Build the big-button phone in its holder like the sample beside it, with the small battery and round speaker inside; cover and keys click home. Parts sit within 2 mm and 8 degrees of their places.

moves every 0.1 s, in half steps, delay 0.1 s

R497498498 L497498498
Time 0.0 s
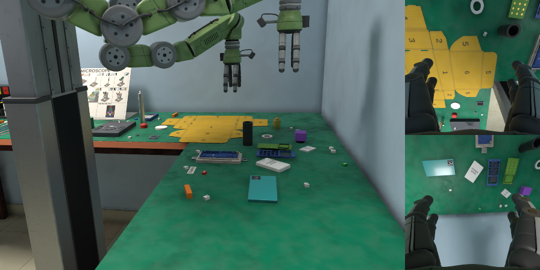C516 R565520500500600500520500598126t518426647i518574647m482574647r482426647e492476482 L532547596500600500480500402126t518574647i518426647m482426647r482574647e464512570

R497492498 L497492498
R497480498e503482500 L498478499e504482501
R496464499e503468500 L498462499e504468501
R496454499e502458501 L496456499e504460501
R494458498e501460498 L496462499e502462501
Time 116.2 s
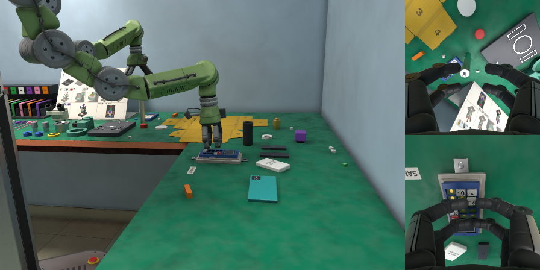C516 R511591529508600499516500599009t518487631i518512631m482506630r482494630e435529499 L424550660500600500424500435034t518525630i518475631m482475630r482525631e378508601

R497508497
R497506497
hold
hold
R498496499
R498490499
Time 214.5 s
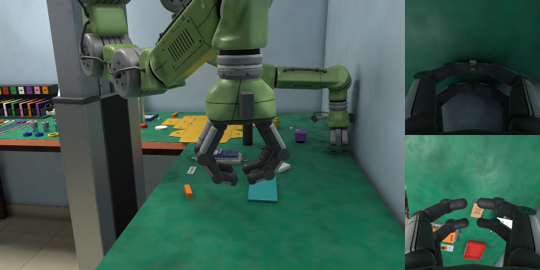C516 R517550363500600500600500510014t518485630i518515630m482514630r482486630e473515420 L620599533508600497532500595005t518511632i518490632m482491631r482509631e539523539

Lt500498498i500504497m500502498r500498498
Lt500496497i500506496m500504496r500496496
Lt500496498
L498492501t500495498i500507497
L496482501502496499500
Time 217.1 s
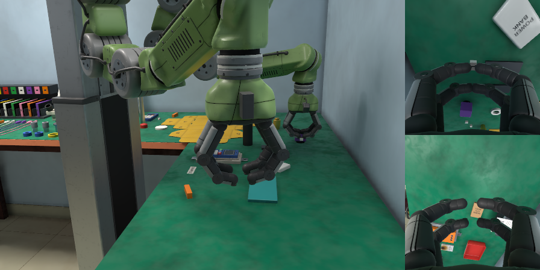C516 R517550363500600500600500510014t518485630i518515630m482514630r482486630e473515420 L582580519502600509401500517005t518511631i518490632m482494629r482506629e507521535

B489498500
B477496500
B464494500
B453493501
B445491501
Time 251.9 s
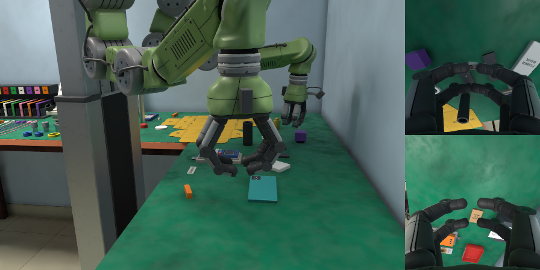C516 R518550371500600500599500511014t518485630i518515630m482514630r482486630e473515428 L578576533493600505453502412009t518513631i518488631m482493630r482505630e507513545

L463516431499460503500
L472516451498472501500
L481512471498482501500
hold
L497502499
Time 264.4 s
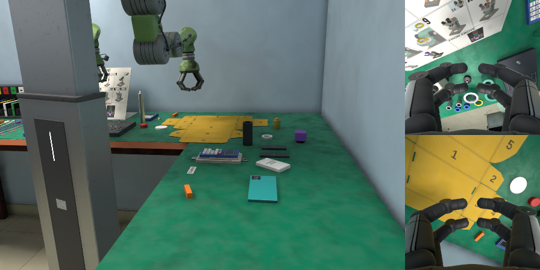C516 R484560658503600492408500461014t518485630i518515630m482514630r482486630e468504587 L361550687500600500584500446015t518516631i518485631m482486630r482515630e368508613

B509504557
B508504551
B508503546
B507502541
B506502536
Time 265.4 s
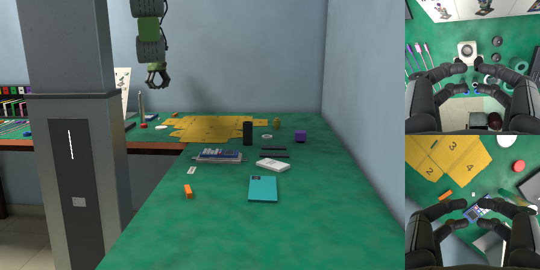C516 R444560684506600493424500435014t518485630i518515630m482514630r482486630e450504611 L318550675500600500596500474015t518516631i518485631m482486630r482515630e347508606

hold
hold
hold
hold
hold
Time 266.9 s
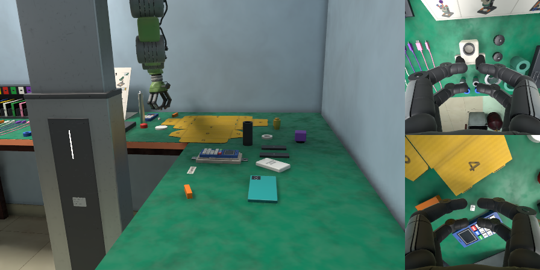C516 R445587683506600494434500425014t518485630i518515630m482514630r482486630e451517610 L317550674500600500597500474015t518516631i518485631m482486630r482515630e346509605

hold
hold
R501516496500502498500
R501532494500506498500
R499540496
R500538498
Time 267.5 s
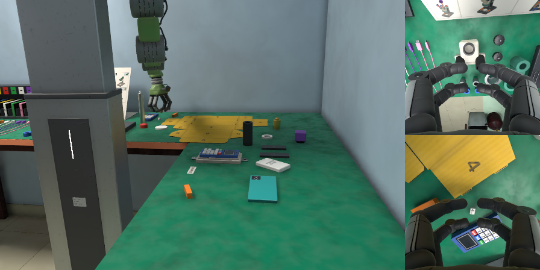C516 R446591682507600494433500426014t518485630i518515630m482514630r482486630e451518610 L317550674500600500597500474015t518516631i518485631m482486630r482515630e346509605

R502534498
R502524498
R502512498
hold
hold
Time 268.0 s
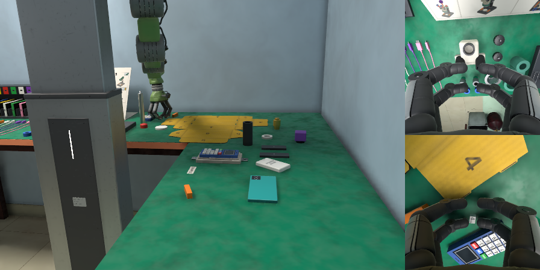C516 R445599683507600494432500427014t518485630i518515630m482514630r482486630e450521611 L317550674500600500597500474015t518516631i518485631m482486630r482515630e346509605

hold
Rt500505500i500495500m500496500r500505500
hold
Rt500504500m500495500
Rt500503500i500495500m500495500r500505500
Rt500503500i500495500m500501500r500500501
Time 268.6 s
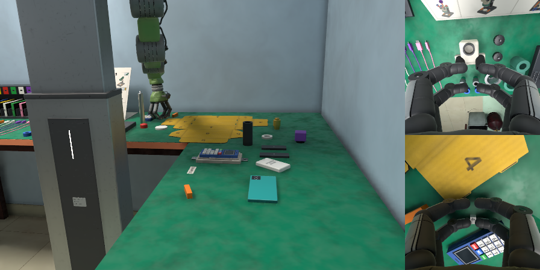C516 R445599682507600494432500427005t518490630i518511630m482511631r482489630e450521611 L317550674500600500597500474015t518516631i518485631m482486630r482515630e346509605

Rt500504500i500495500r500500499
Rt500504500i500496500m500500499r500500499
Rt500500499i500499499m500498499r500503499
R502494498t500500498i500497497m500496498r500504498
R502486498
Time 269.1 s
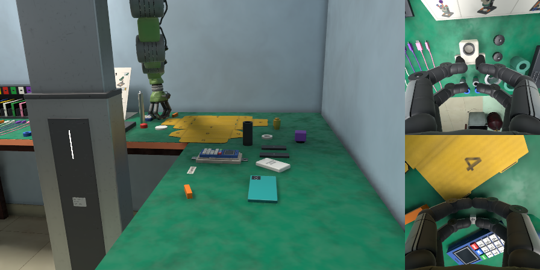C516 R445599682507600494432500427000t518493631i518506631m482512630r482490630e450521611 L317550674500600500597500474015t518516631i518485631m482486630r482515630e346509605

R502474498500490502500t500501499
R504460497500474502500i500498499
R507456495500452500500
R509462492500434500500
R509470490500422500500
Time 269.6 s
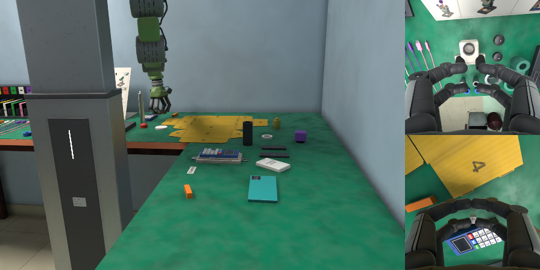C516 R446592682507600496447500415000t518492630i518506630m482511630r482490630e451519609 L317550674500600500597500474015t518516631i518485631m482486630r482515630e346508605

R511476490500418500500
R511480492500418500500
R511482492500418500500
R511484490500416500500
R511486490500418500500
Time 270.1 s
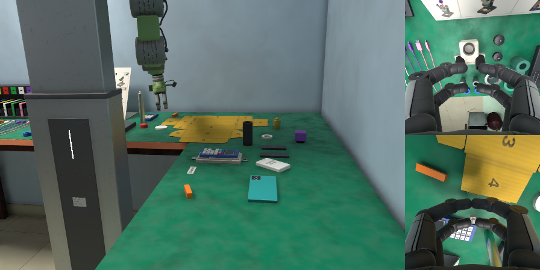C516 R448585681508600502517500402000t518492630i518506630m482511630r482490630e452517603 L317550674500600500597500474015t518516631i518485631m482486630r482515630e346508605

R511486492500418500500
R511488492500418498500
R511490492500418498500
R511490490500418500500
R511490490500418500500
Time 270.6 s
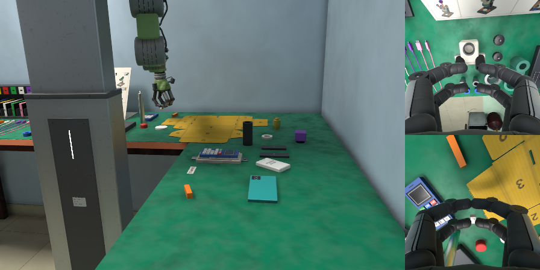C516 R451582679506600507580500440000t518492630i518506630m482511630r482490630e454516597 L317550674500600500597500474015t518516631i518485631m482486630r482515630e346508605

R511492492500418500500
R511494492500422500500
R511494492500430500500
R509494494500444500500
R505496495500458500500
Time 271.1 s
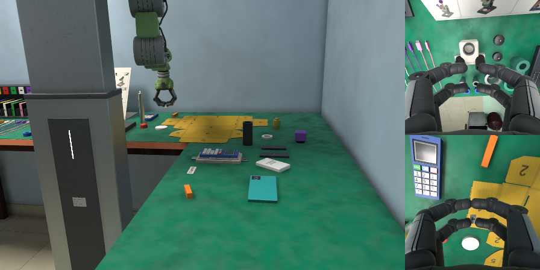C516 R453581677500600509600500507000t518492630i518506630m482511630r482490630e456514594 L317550674500600500597500474015t518516631i518485631m482486630r482515630e346508605

R503498495500474500500
hold
hold
hold
B498499499
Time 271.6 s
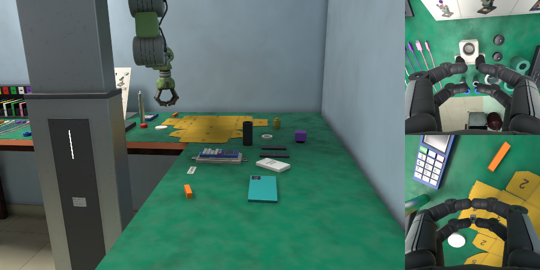C516 R454580677498600509596500528000t518492630i518506630m482511630r482490630e457513594 L317550674500600500597500474015t518516631i518485631m482486630r482515630e346509605

B492497495
B484493490
B475489484
B467485480
B459482475
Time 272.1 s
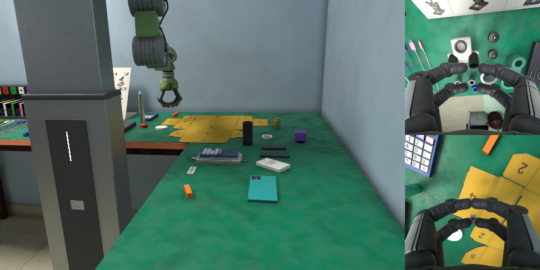C516 R460580668498600508597500524000t518492630i518506630m482511630r482490630e460513586 L324551669500600500596500471015t518516631i518485631m482486630r482515630e350508600

B452480471
B446478467
B442476464
B438474462
B435474460
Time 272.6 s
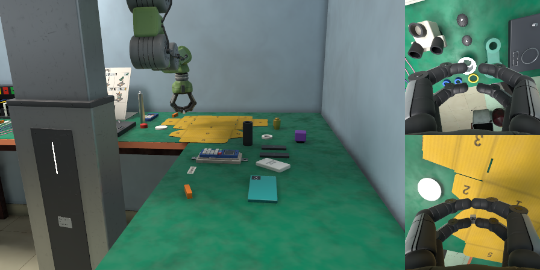C516 R480580631499600509599500513000t518492630i518506630m482511630r482490630e469513553 L345550649500600500592500460015t518516631i518485631m482486630r482515630e362508579

B434473459
B434473459
B435473460
B437475461
B440476463
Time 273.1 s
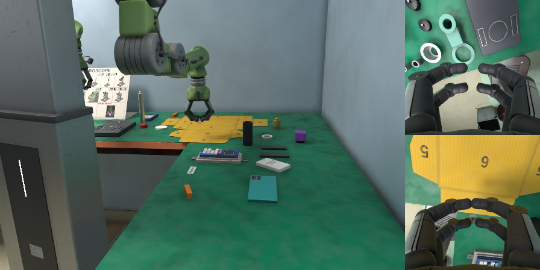C516 R499580582500600509600500498000t518492630i518506630m482511630r482490630e477513507 L368550619500600500585500447015t518516631i518485631m482486630r482515630e374508548

B445477466
B451479470
B458482474
B465485478
B473488483
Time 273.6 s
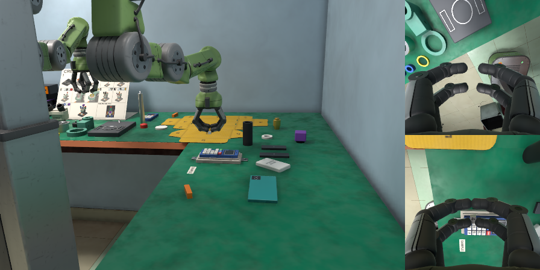C516 R508580542501600509599500487000t518492630i518506630m482511630r482490630e478513469 L382550595500600500578500438015t518516631i518485631m482486630r482515630e381509523

B482492489
B490496494
hold
hold
hold
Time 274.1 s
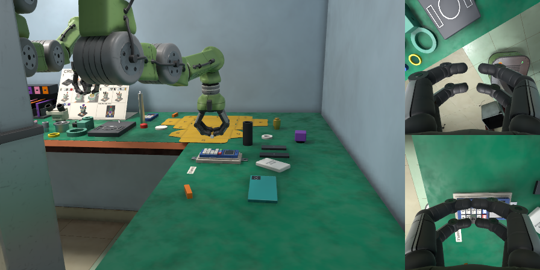C516 R510580532502600509599500484000t518492630i518506630m482511630r482490630e477513457 L386550588500600500576500435015t518516631i518485631m482486630r482515630e382509514

hold
hold
hold
hold
hold
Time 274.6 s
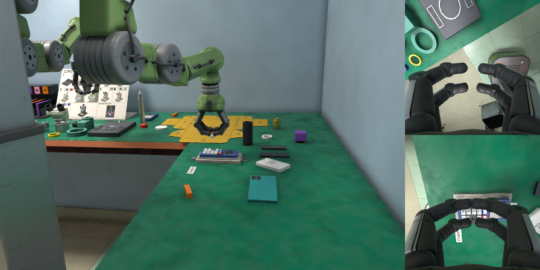C516 R510580533502600509599500484000t518492630i518506630m482511630r482490630e477513457 L385550588500600500576500435015t518516631i518485631m482486630r482515630e382508514

hold
R501522502
R503544505
R505548504
R505534504500500500500
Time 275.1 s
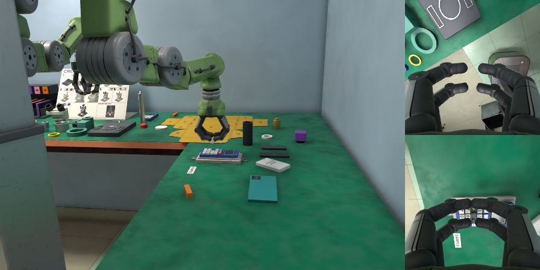C516 R510586534502600509599500484000t518492630i518506630m482511630r482490630e477515458 L385550589500600500576500435015t518516631i518485631m482486630r482515630e382509514

R503518501
hold
hold
hold
hold
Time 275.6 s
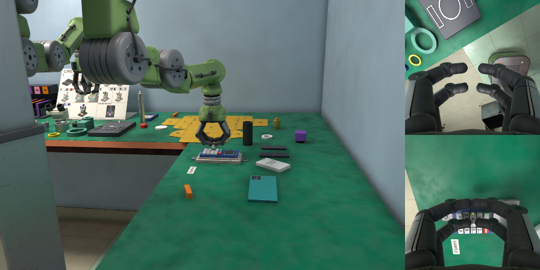C516 R511590534502600508599500483000t518492630i518506630m482511630r482490630e478517459 L385550589500600500576500435015t518516631i518485631m482486630r482515630e382509514

R501504497
R499506496502500499500
R499508496
R498506497
R499508498
R501506497
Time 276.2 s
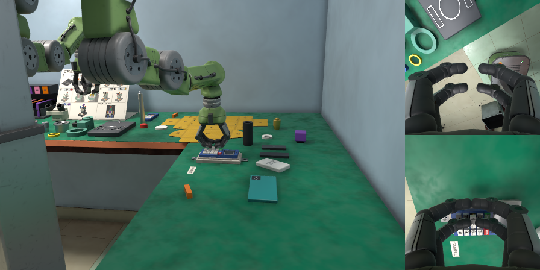C516 R511591534502600509599499483000t518492630i518506630m482511630r482490630e478518458 L385550589500600500576500435015t518516631i518485631m482486630r482515630e382509514

R501504497
hold
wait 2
Rt500499500i500501500m500497499r500502499
Rt500497501i500504501m500499500r500499500
Rt500495501i500507501m500501500r500497500
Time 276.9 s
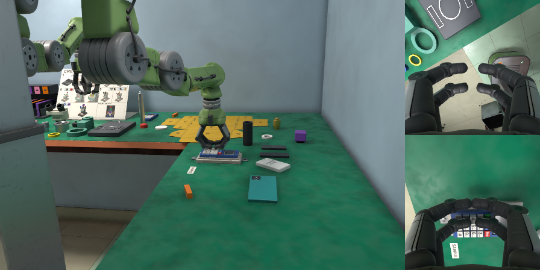C516 R511592534502600509599499483000t518492630i518506630m482511630r482490630e478518459 L385550589500600500576500435015t518516631i518485631m482486630r482515630e382509514

Rm500502500r500497500
hold
Rm500501500
R501492497
R499484498501502502500
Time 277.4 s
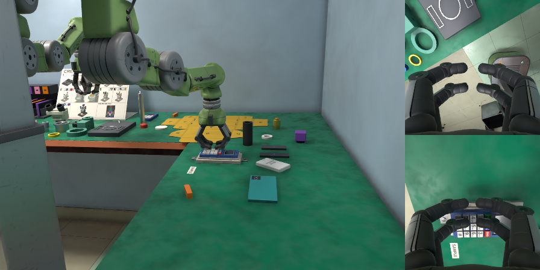C516 R511592534502600509599499483010t518487631i518513631m482513631r482487630e478518459 L385550589500600500576500435015t518516631i518485631m482486630r482515630e382509514

R497478495501518504500
R492474491500536507500
R488474486500554510500
R485476486501568512500
R484478484502574513500
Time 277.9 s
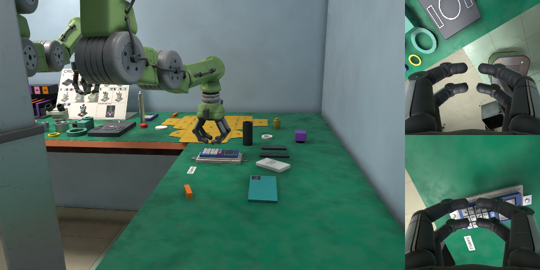C516 R509587532499600509589505455010t518487631i518513631m482513631r482487631e477517457 L385550589500600500576500435015t518516631i518485631m482486630r482515630e382508514

R483480483505576514500
R483480483506576513500
R483484483508574512500
R483484483510574510500
R483484483511574509500e480512460
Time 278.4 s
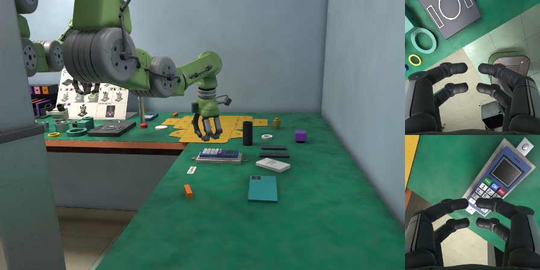C516 R504582528497599517539517410010t518487631i518513631m482513631r482487631e474520449 L385550589500600500576500435015t518516631i518485631m482486630r482515630e382508514

R484486484512566506500e479508463
R486488487509556503500
R490492490507544503500
R493492493504532502500
R497496495503516501500
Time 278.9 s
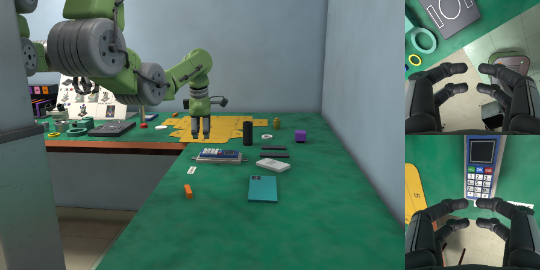C516 R501579526503597525489526404010t518487631i518513631m482513631r482487631e469523439 L385550589500600500576500435015t518516631i518485631m482486630r482515630e382508514

hold
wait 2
Rt500503502i500500502m500499502r500500502
Rt500516507i500499511m500500511r500500511
Rt500533508i500501520m500496520r500499520
Rt500544499i500501521m500496520r500500521
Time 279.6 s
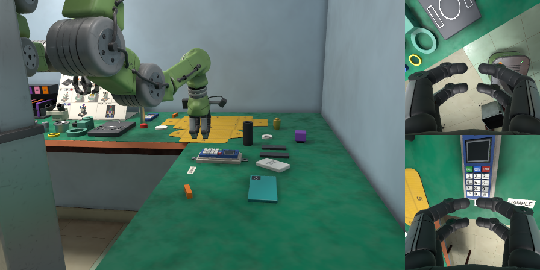C516 R501578525505596526485526405005t518492634i518513635m482513635r482486635e468524438 L385550589500600500576500435015t518516631i518485631m482486630r482515630e382508514

Rt500538491i500494512m500495512r500506513
Rt500526488i500487503
Rt500520486i500478498m500495500r500507500
Rt499511491i500484499m500496498r500503499
Rt495505494i500473490m500492491r500505492
